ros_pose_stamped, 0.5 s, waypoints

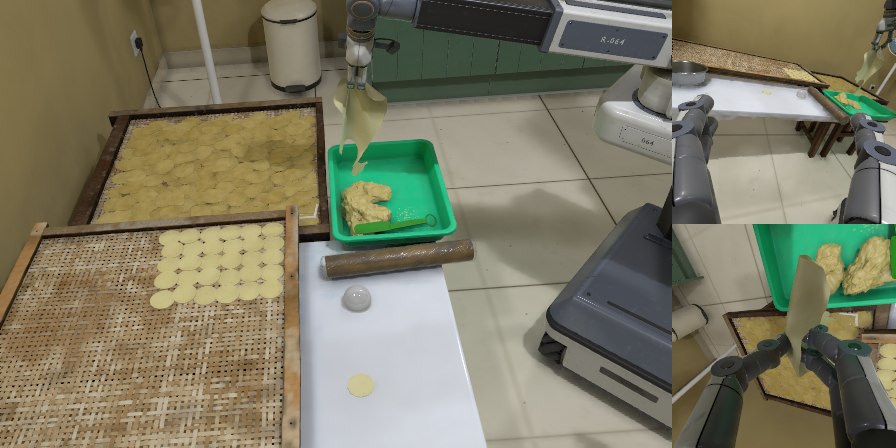R 401 -738 350, -26 -33 -91, 76 52 -40, 0, tips 0 -1 144, 12 11 146, -12 11 147. L 504 123 226, 48 -87 -7, -85 -49 18, 126, tips 0 75 145, 12 -74 147, -12 -74 147. Camera 1333 95 1010, -53 -53 -66, -67 74 -5
right_pose: {position: {x: 0.4008, y: -0.7378, z: 0.3505}, orientation: {x: -0.446, y: -0.869, z: 0.209, w: 0.041}}
right_gripper: {position: 0.0000}
right_thumb: {thumb_x: 0.0000, thumb_y: -0.0006, thumb_z: 0.1438}
right_index: {index_x: 0.0115, index_y: 0.0113, index_z: 0.1456}
right_middle: {middle_x: -0.0115, middle_y: 0.0108, middle_z: 0.1468}
left_pose: {position: {x: 0.5043, y: 0.1235, z: 0.2257}, orientation: {x: 0.661, y: -0.312, z: 0.555, w: 0.398}}
left_gripper: {position: 0.1261}
left_thumb: {thumb_x: 0.0000, thumb_y: 0.0752, thumb_z: 0.1454}
left_index: {index_x: 0.0115, index_y: -0.0741, index_z: 0.1465}
left_middle: {middle_x: -0.0115, middle_y: -0.0741, middle_z: 0.1465}

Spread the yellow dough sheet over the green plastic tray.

right_pose: {position: {x: 0.3209, y: -0.8091, z: 0.3373}, orientation: {x: -0.570, y: -0.796, z: 0.197, w: 0.059}}
right_thumb: {thumb_x: 0.0000, thumb_y: 0.0045, thumb_z: 0.1410}
right_index: {index_x: 0.0115, index_y: 0.0079, index_z: 0.1444}
right_middle: {middle_x: -0.0115, middle_y: 0.0032, middle_z: 0.1440}
